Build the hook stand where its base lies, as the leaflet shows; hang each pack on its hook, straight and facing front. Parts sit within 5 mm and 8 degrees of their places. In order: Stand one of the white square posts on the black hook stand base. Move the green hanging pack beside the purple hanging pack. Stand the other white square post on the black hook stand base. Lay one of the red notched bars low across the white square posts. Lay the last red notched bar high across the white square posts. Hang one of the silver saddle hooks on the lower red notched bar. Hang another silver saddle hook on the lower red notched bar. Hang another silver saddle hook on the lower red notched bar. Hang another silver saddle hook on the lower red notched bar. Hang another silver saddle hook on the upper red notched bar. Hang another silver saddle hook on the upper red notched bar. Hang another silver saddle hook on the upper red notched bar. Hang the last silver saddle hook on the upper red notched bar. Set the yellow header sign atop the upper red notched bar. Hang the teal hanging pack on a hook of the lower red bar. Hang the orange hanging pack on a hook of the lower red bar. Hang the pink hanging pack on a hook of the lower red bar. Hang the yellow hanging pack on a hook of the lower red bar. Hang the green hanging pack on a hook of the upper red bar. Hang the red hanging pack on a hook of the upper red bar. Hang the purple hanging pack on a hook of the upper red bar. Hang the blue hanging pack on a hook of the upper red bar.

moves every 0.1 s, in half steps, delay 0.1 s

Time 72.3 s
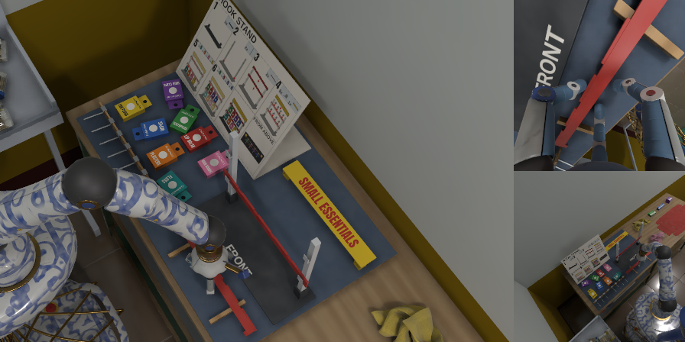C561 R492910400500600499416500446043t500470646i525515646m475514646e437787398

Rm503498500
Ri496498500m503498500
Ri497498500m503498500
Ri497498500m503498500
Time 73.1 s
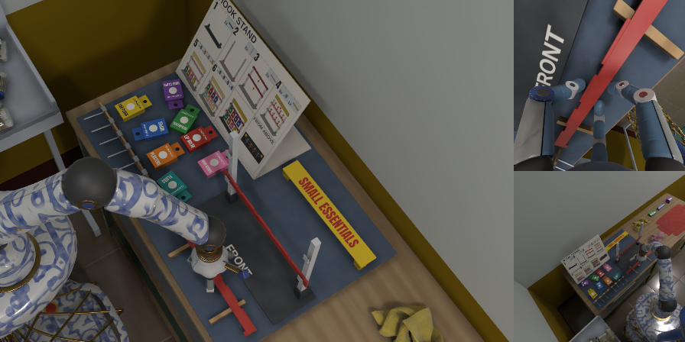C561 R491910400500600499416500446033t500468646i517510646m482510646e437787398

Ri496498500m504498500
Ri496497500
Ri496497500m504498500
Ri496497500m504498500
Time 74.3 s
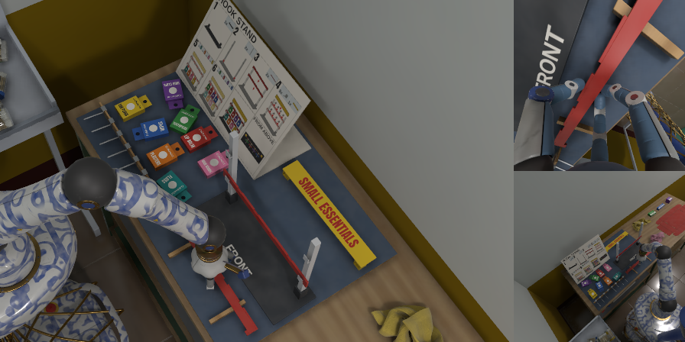C561 R491910400500600499416500446019t500467647i509506647m493505648e437787398

Rt500509498i489494494m509494493
hold
Ri491494495
Rm509494495
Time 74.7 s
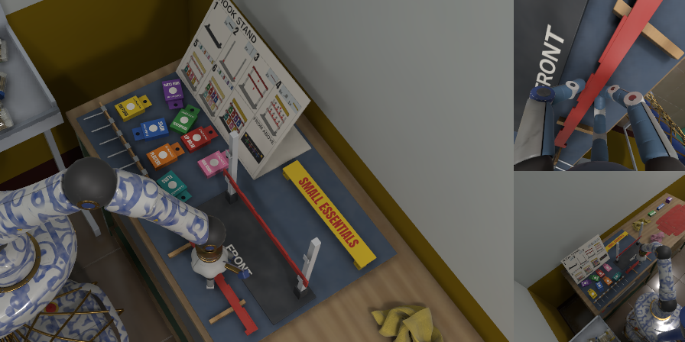C561 R491910400500600499416500446015t500468647i506504646m494504646e437787398

hold
hold
R500476500503500498500
R500454500505500494500
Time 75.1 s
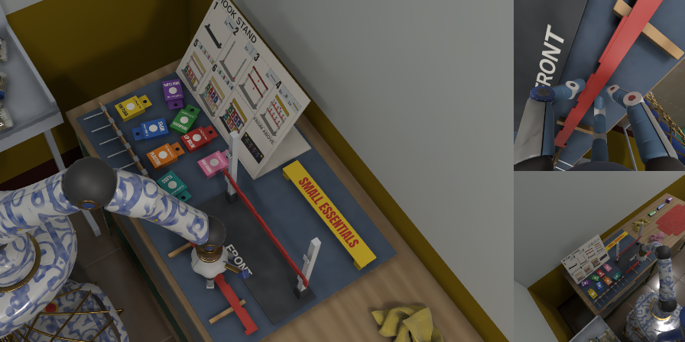C561 R491910400501600499416500446015t500468647i506504646m494504646e437787398

R501442502506500482500
R502442506509500470500
R506442511512500457500
R510440513515500448500
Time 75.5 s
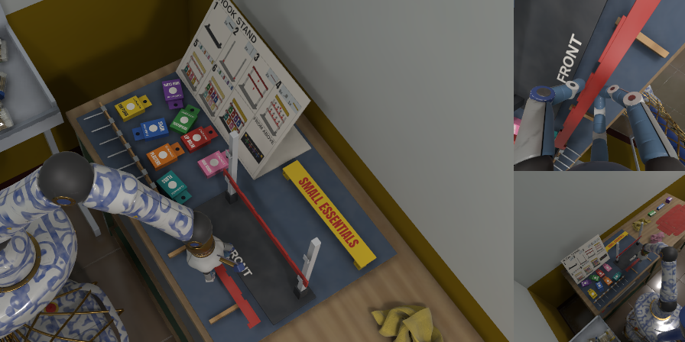C561 R493898402517598505418518446015t500468647i506504646m494504646e428778395

R515438516514500443500
R519434518515498441500
R523428520519494440500e452490406
R532418521525492440500e462508390
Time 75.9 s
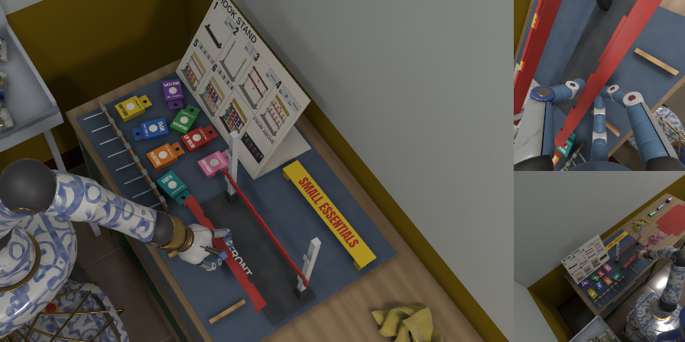C561 R497884405556582515434555449015t500468647i506504646m494504646e415769386

R538410526533488444500e474528378
R544406527539486446500t500508497e484548368
R548406526546484452500
R552408525550484456500
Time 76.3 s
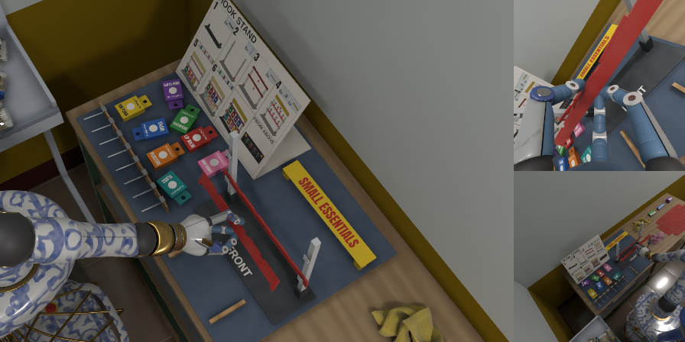C561 R506864411580549536465585461015t500468647i506504646m494504646e408773364

R553416522553486461500t500508498m509494494
R550428522553488464500e527660375
R544452517544490468500e533660406
R533474513530494474500e532628447
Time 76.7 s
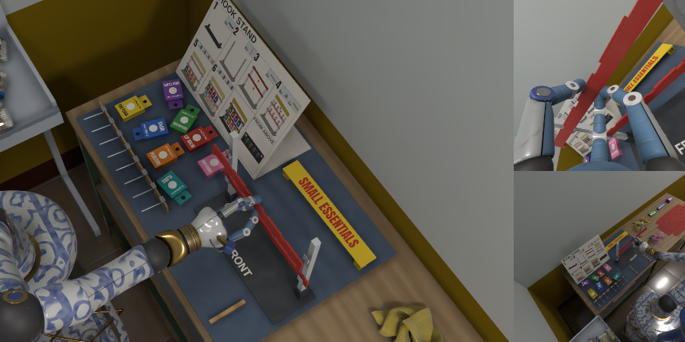C561 R516847417584510554493599492015t500468646i506504646m494504646e411797337

R517488509518498484500e523582474
R508496504509500493500e511540489
Re505516496
hold
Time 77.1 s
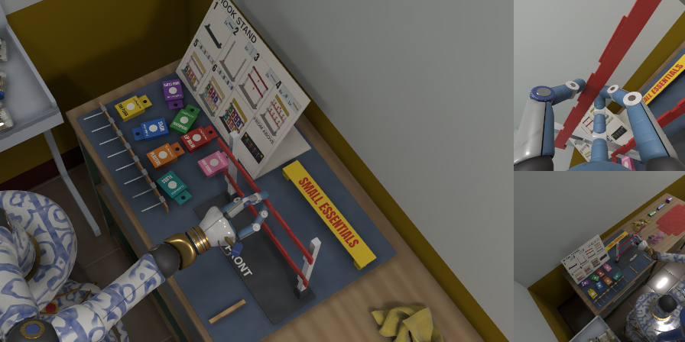C561 R520844418583496555503600504015t500468647i506504646m494504646e415815330

hold
hold
hold
R508502507497500500500
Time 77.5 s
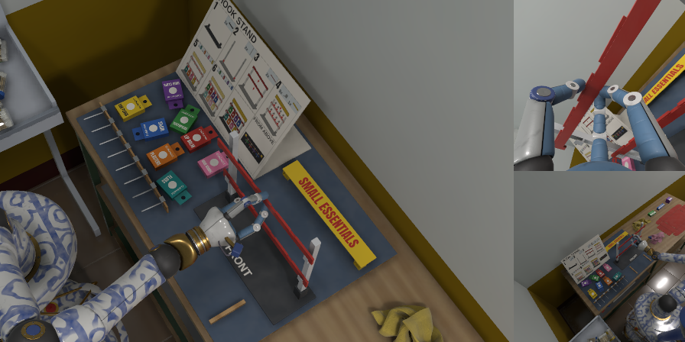C561 R520844418583495555503600504015t500468647i506504646m494504646e416815330

R514506512494500502500
R514510512495500504500
R509510508497500502500
R504514502
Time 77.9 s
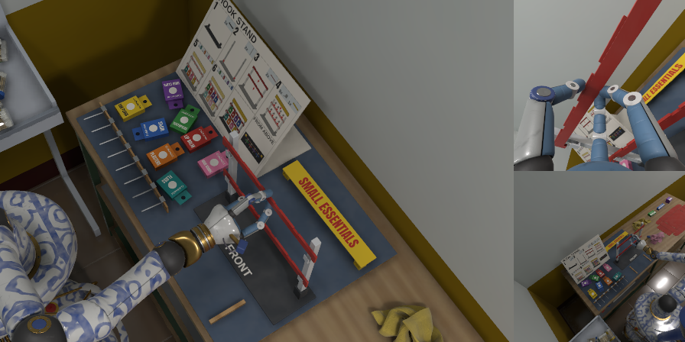C561 R522846420583498555502600501015t500468647i506504646m494504646e418814332

R501516502498502501500
R500518500
R498520501
R497522500
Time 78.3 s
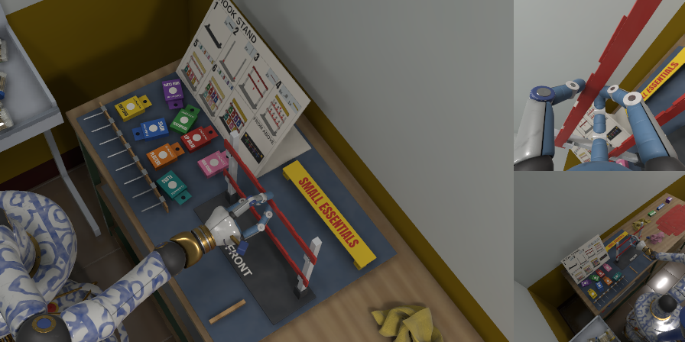C561 R523850420584499555501600500015t500468647i506504646m494504646e420815333

R497520500
R497512500
hold
hold
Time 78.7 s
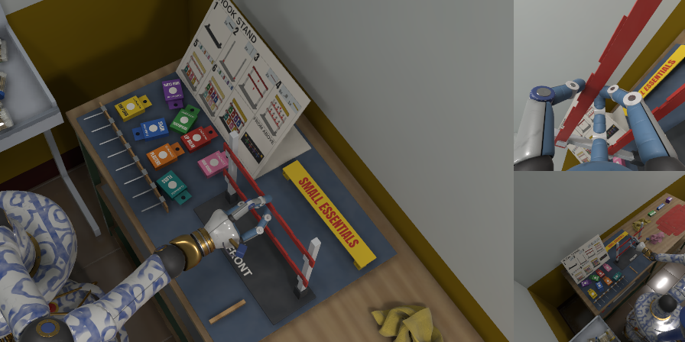C561 R522853420584499555501600500015t500468647i506504646m494504646e420818332

R500500500
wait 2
Rt500504499i496497497m504497497
Rt500501500i499500500m501500500
Rt500499500i501501500m499501500
R500500500t500498500i502501500m499501500
Rt500498500m498501500
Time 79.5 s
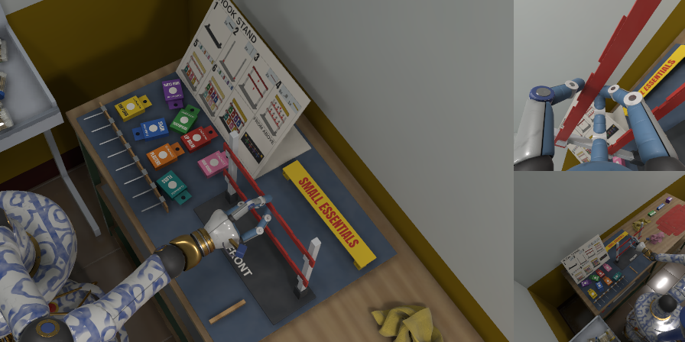C561 R522853420584499555501600500019t500466647i508505647m493505647e420818332

Rt500497500i502501500m498501500
R500500500t500492500i511506500m489506500
Rt500488500i521512500m480511500
Ri521512500m479512500
Rt500496499
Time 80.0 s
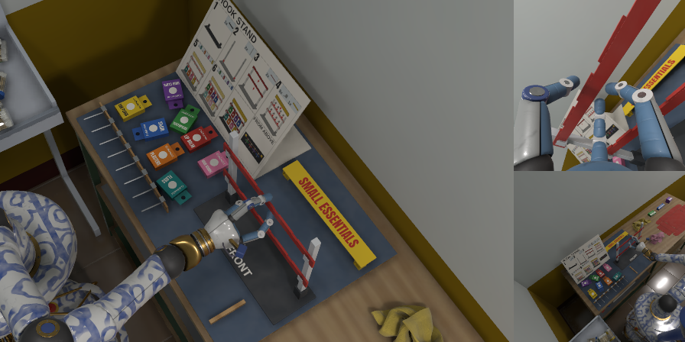C561 R522853420584499555501600500044t500457647i520512646m481512647e420819332

Rt500501500
Rt500504500
Rt500504500m498500500
Rt500505500m499500500
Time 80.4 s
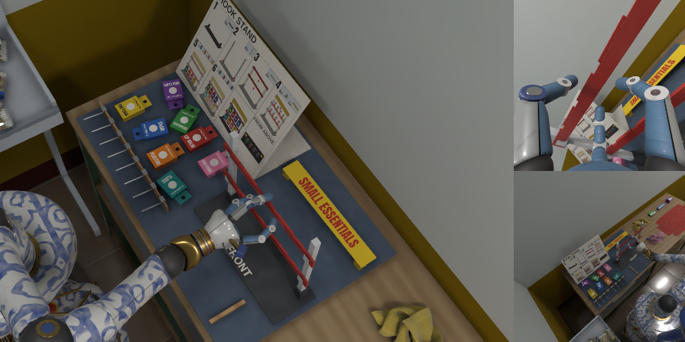C561 R522853420584499555501600500061t500457647i531518646m470518647e420819332

Rt500505500
Rt500505500
Rt500504500
hold
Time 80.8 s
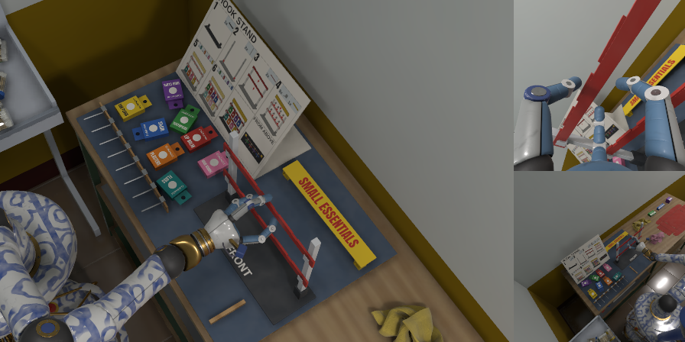C561 R522853420584499555501600500057t500462647i531518646m469518647e420819332

hold
hold
R484500489e485494491
R468498479497500500500t500503500i498499500m503498500e471488485
R463498478488498497500t500509500i493496500m508496500e466472489
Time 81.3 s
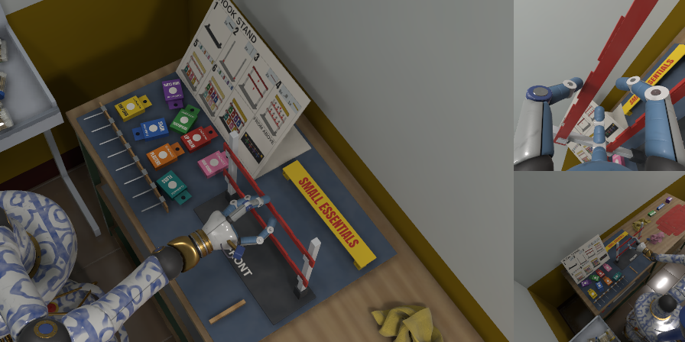C561 R520853419584499555501600500056t500464647i531518646m469518647e419818331

R470502488478498494500t500512500i490494500m510494500
R478508497461498492500t500505498i494496498m506496498
R479512506445496487500t500515494i480488492m520488491
R477520516429492484500t500502500i498499500m502499500
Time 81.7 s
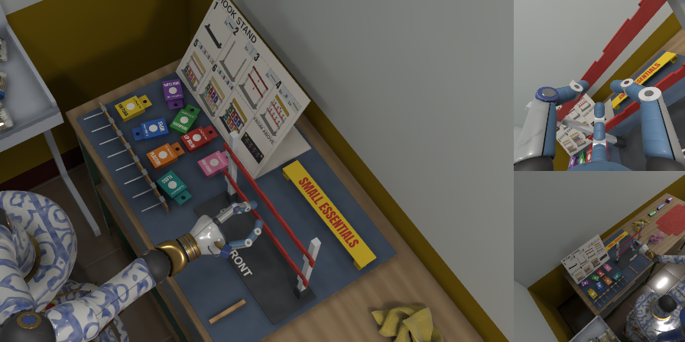C561 R514854416583508555506597478036t500474646i523513646m478513646e414809332

R473526524421488483500t500507498i492495497m508495497
R468530530417484481500t500514494i484491491m516491491e505390608
R465532533418480483500t500497502i504502503m495503503e504404616
R460534534419476484500
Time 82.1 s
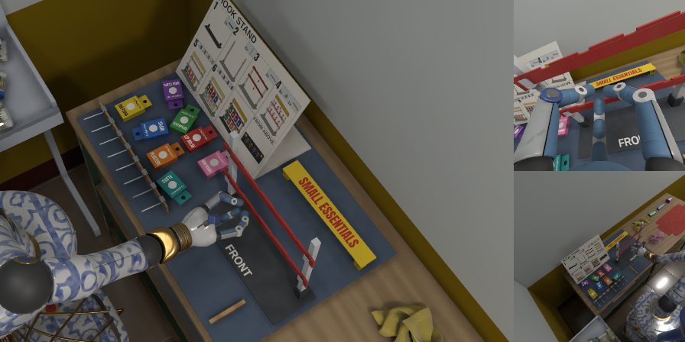C561 R507861422580528553523568430005t500487641i508505640m492504640e415787349

R457536536421474486500m486508507
R453538537420470489500
R450538539421466490500
R448536538427464494500i501501500
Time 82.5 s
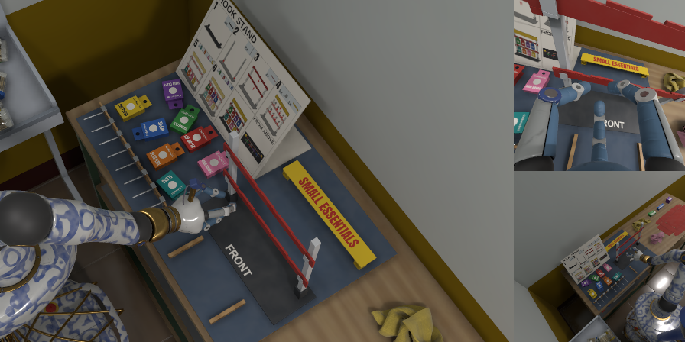C561 R498869429574549546544517412031t500476647i520511647m480512647e414772373

R448538538428460498500
R445538537430456501500
R445536537435454505500
R444534536439452510500
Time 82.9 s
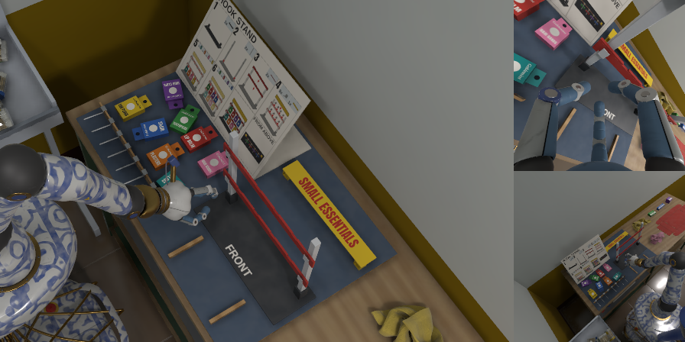C561 R486878437562570536569474433032t500476647i520512647m479512647e410766392

R445534537441448513500
R445534537444442516500
R444534536449440519500
R448532531454438523500
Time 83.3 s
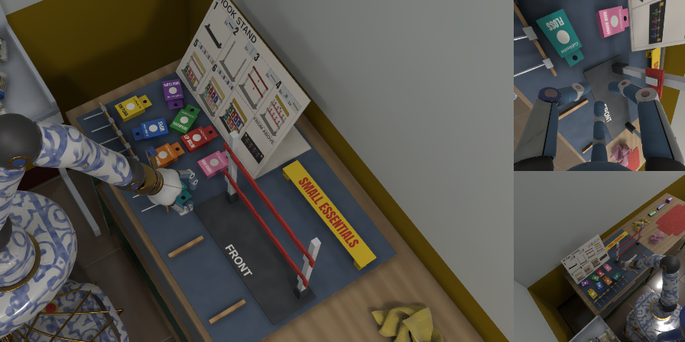C561 R474886444542588524590462479032t500476647i521512647m479512647e406764406

R452530527460438524500
R460530524466440524500
R468528520470442523500
R478522514478450520500
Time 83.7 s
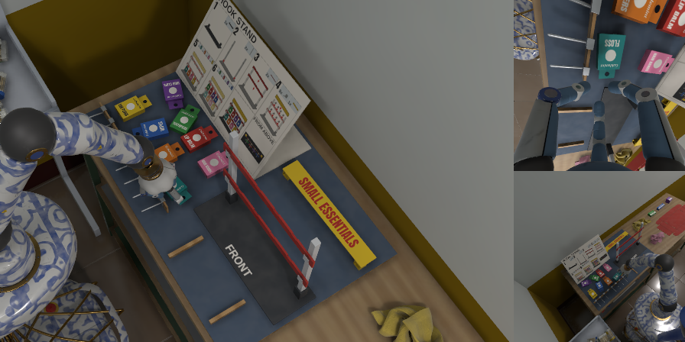C561 R464893449519598510593479531032t500476647i521512647m479512647e411767411

R485518509484458518500
R492510503490474510500
R498504501
hold
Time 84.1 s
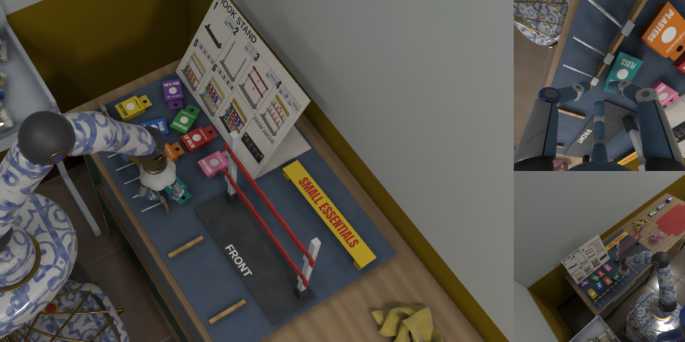C561 R461896451507600503583493555032t500476647i521512647m479512647e418772413

hold
hold
R500518500501500502500
R500536500
R501540502
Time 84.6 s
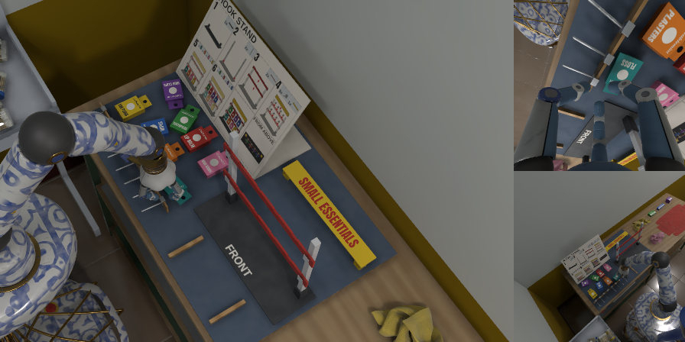C561 R461897451507600503583493555032t500476647i521512647m479512647e419772413

R500532500
R499518498500500500500
R500506500
hold
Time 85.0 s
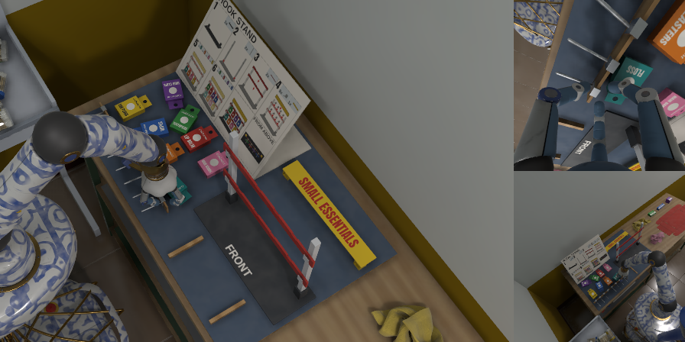C561 R461904451506600504583493555032t500476647i521512647m479512647e423776415

Rt500503500i497498500m503499500
Rt500505500i495497500m505498500
Rt500505500
Rt500505500i495497500m505497500
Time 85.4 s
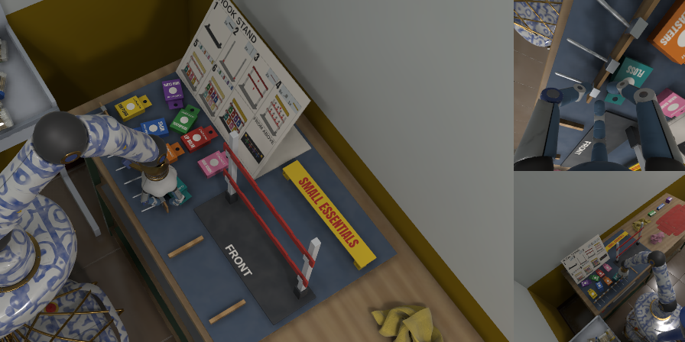C561 R461904451506600504583493555025t500479647i518510647m482511647e423776416

Rt500501500i495497500m505497500
Ri495497500m504497500
Ri495497500m505497500
Ri495497500m505497500
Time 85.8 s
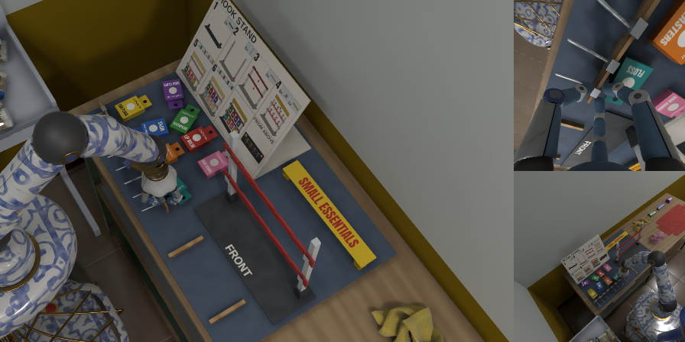C561 R461904451506600504583493555017t500480647i512507647m487508647e423776416

Ri495497500m505497500
Ri495497499m505497499
Rt500502499i498499499m501499499
Rt500506498i495497497m504497497
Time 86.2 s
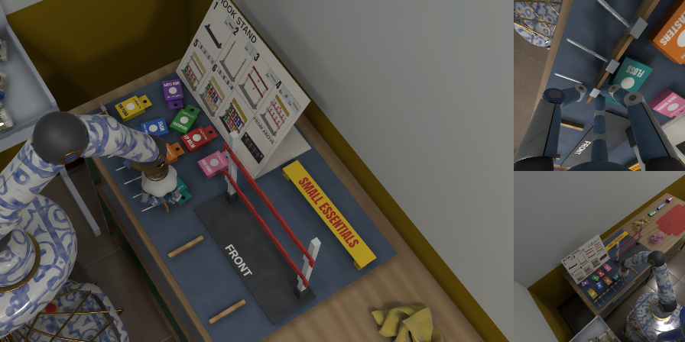C561 R461904451506600504583493555010t500480647i508505647m492505647e423776416

Rt500507497i495496496m504497497
Ri496496497
hold
Rm504496498
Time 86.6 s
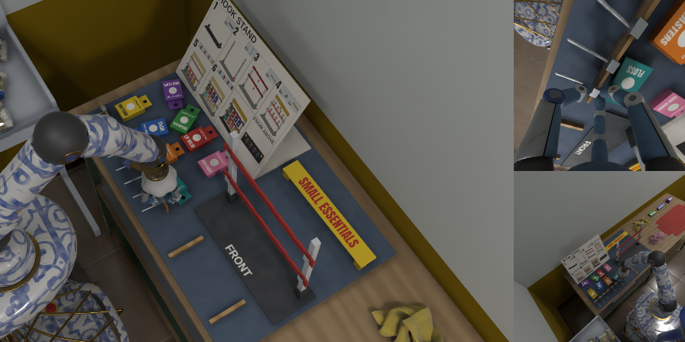C561 R461904451506600504583493555008t500481647i507505646m493505646e423776416

hold
R500496500
R500482500
R502466499i498495498m503496498
R509454495502500496500
R523450490504498492500
